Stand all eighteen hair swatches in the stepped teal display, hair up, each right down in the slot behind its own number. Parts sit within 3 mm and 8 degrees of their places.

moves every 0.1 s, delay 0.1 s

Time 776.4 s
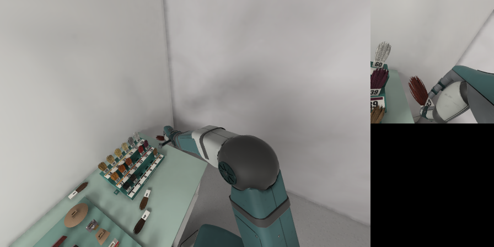C542 R472646379468592523477469592010t515528624i515563626m507544567e531552281 E528542

B431500500
B431500500
R501500500 B431500501
B433500501
B436500501
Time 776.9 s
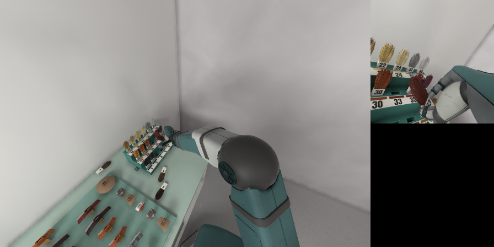C542 R472646379468592524477469592010t515528624i515563626m507544567e531552281 E528542

B440500500
B446500500
B453500500
B460500501
B467500501
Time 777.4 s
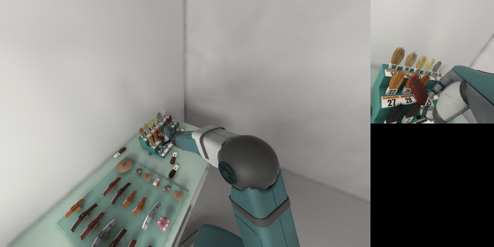C542 R473646379468592524477469592010t515528624i515563626m507544567e531552281 E528542

B476500500
B486500500
hold
hold
R501500503500501501500 B500500500
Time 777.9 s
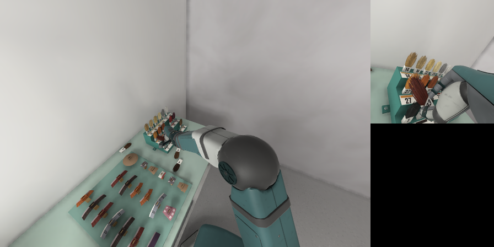C542 R472646379468592524477469592010t515528624i515563626m507544567e531552281 E528542

R502500514499505505500
R503500526498509510500
R505501534496513515500
R506501536496515519500
R506501535496516522500t501507498i501493498
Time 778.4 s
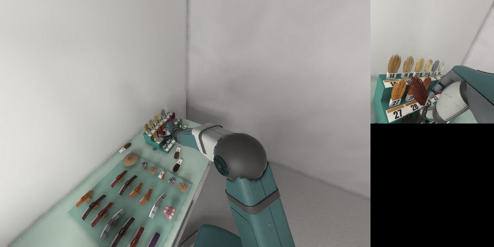C542 R474646393454585526501471596010t515528624i515563626m507544567e530558289 E528542

R507502535496516523500t501509498i501492498m500501499
R507503535497515524500i501491497m500501498
R505505534497514524500t501510498i501490497m500500497
R502510534497513524500t501511497i501489497m500500498
R499514533497512523500m500500498
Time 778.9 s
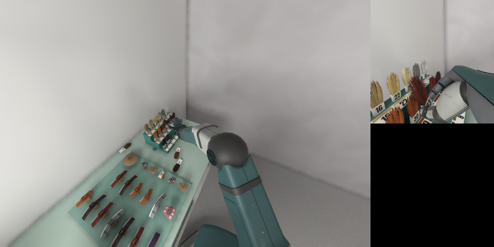C542 R474648412430561537537487592010t515529624i515563625m507544564e529570300 E528542

R494520529497509520500
R491522523498506516500
R494516513499503509500
R498506504500501503500
R501499500t501509498i502490497
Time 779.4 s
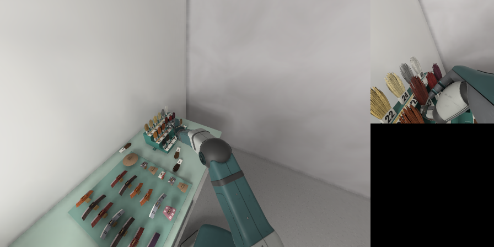C542 R471655422421544542548500588010t515529624i515563626m507545563e526583307 E528542

Rt500506499i501493498
Rt500505499i501494498m500500502
R501502501m500500503
R502504502i501495499
R502507502
